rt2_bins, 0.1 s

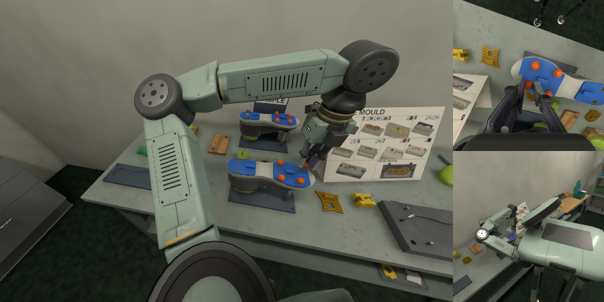R 466 -298 1023, 0 0 -100, 11 99 0, 17. Base. Head -12 45. Camera 236 -17 1349, 69 -15 -71, -21 -98 0

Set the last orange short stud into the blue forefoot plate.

0 133 127 123 128 128 130 255 128 128 128 128 128
